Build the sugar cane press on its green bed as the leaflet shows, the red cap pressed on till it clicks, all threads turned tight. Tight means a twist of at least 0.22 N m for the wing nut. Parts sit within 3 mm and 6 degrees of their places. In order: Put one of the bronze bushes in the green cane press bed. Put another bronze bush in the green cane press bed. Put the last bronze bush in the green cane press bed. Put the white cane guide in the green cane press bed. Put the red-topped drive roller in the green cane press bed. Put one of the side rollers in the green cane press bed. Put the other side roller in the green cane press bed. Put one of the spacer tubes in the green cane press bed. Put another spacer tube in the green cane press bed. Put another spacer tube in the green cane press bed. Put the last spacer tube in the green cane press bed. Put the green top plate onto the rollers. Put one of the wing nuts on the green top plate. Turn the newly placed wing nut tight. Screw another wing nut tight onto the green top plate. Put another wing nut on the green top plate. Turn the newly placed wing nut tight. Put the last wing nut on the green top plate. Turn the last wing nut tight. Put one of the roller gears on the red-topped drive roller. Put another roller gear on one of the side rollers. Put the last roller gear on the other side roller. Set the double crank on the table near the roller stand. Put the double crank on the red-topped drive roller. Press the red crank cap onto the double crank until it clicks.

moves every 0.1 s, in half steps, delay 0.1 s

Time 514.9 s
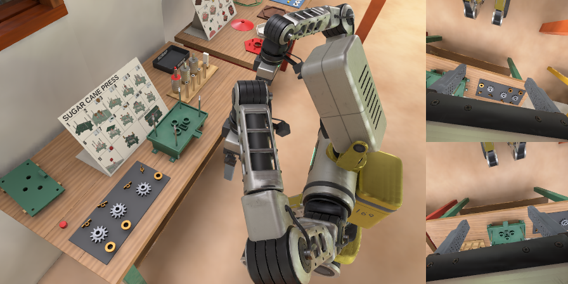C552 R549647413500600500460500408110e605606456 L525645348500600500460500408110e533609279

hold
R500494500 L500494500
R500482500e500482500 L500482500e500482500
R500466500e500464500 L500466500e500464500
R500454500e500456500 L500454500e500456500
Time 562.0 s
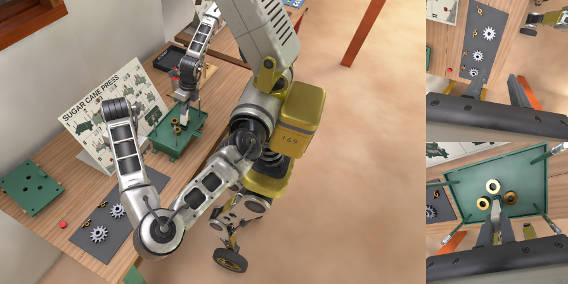C552 R483704444490599492545512588013e519621508 L453670358500600500592500461042e483633295

hold
hold
R500504500499500502500
R498508499
R498510499499502502500
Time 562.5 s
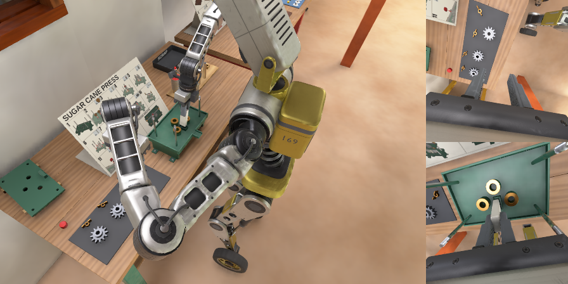C552 R483705444489599492545512588013e519622508 L453670358500600500592500461042e483633295

R500508500
R504506501
R503504503
R500504500504500495500
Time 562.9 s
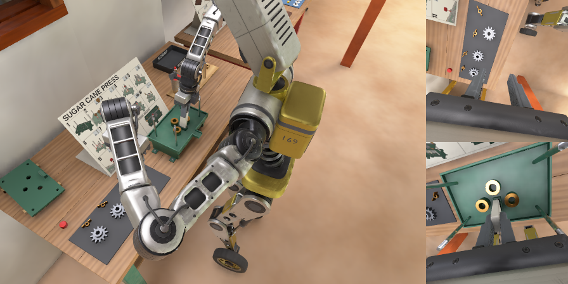C552 R483707444488599492546513588013e518623508 L453670358500600500592500461042e483633295

R497504497508500488500
R493504496511500487500
R494502494510500489500
R495500496504500493500
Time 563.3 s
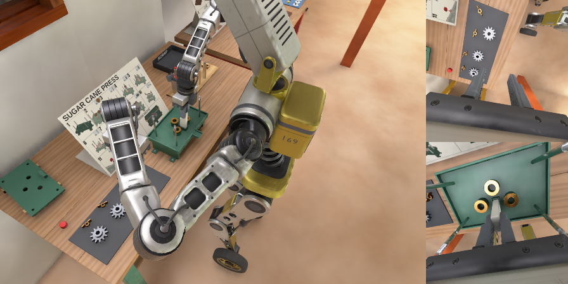C552 R482708444495600497547506588013e515623504 L453671358500600500592500461042e483633295

hold
hold
R500500500500500500500
hold
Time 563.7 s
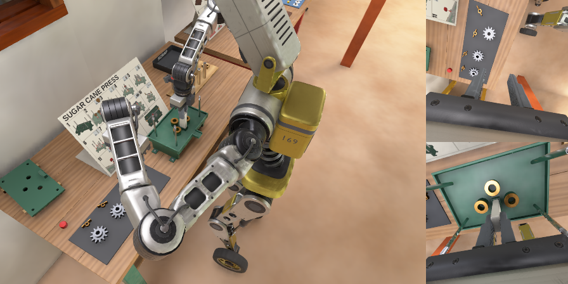C552 R482708443498600499547502588013e513624502 L453670358500600500592500461042e483633295

R501506498503500499500
R499512497
R498512499501500498500
R498510499501500498513
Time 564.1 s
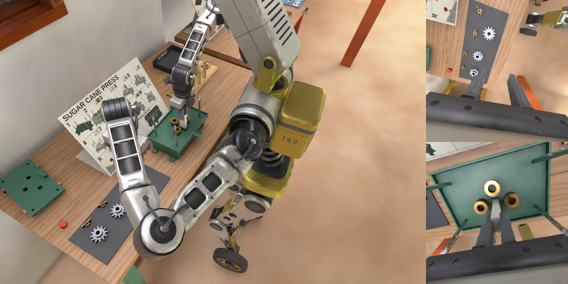C552 R481710443499600500547501588013e512624501 L453670358500600500592500461042e483633295

R500506500500500500500
hold
hold
R500496500
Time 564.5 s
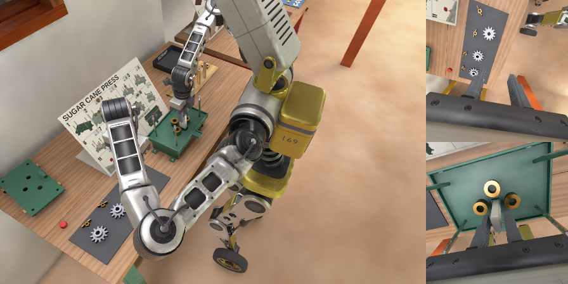C552 R481711443499600500547501588026e512625501 L453670358500600500592500461042e483633295

R498478499
R499458504500500500504
R495444522
R493438542
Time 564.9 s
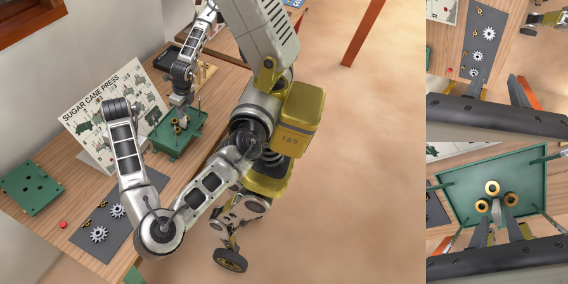C552 R481704444499600500547501588030e513623502 L453670358500600500592500461042e483633295

R489436560
R486442575e551476538
R482458587
R482478595
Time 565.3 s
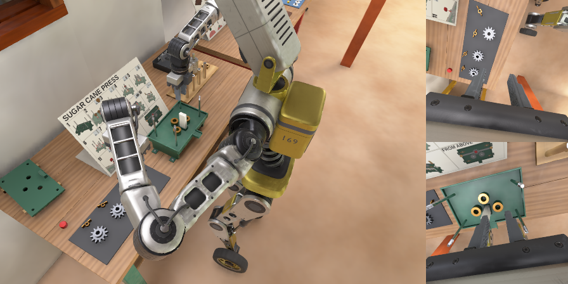C552 R478691458499600500547501588030e523617510 L453670358500600500592500461042e483633295

R480492601501500498500
R479500603
R482506601
R482512601
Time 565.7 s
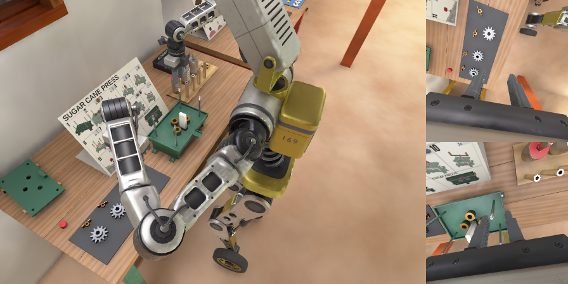C552 R474689480500600499547501588030e533619518 L453670358500600500592500461042e483633295

R480516601
R479520598
R480522592e506512506
R484520587
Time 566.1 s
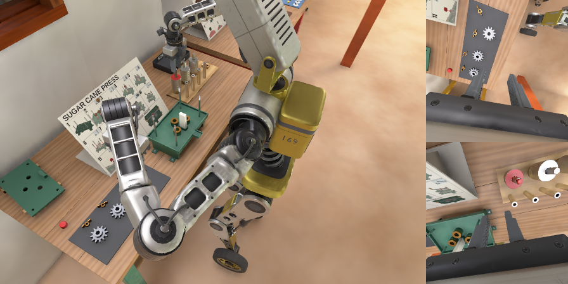C552 R470693502500600499547501588030e538625522 L453670358500600500592500461042e483633295

R485520571
R490524556
R494522532
R498520514
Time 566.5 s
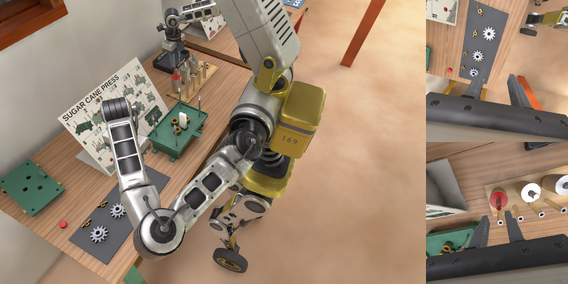C552 R468698517500600499547501588030e538628523 L453670358500600500592500461042e483633295

R499512504
hold
R498500499
hold
R500502500
R500516500
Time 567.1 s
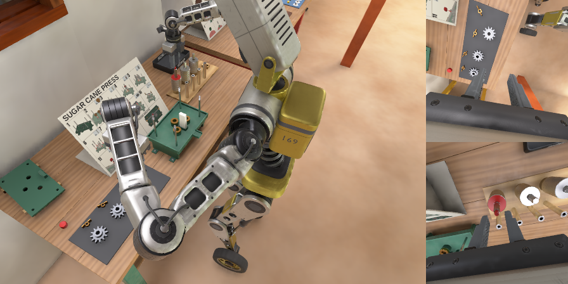C552 R467700518500600500547500588030e537629523 L453670358500600500592500461042e483633295

R500532500
R500540500
R498540499
R498534499
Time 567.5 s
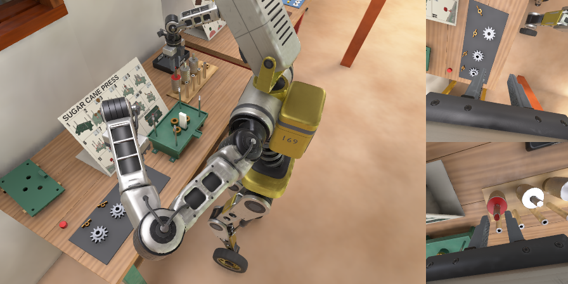C552 R467706518500600500547500588030e537632523 L453670358500600500592500461042e483633295

R500524500
R500512500
R500504500
hold
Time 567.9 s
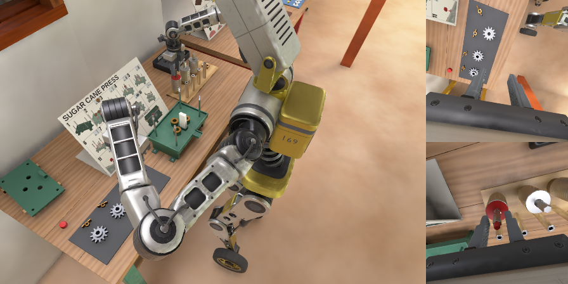C552 R467712518500600500547500588030e535634523 L453670358500600500592500461042e483633295

R500500500501500498470
hold
hold
hold
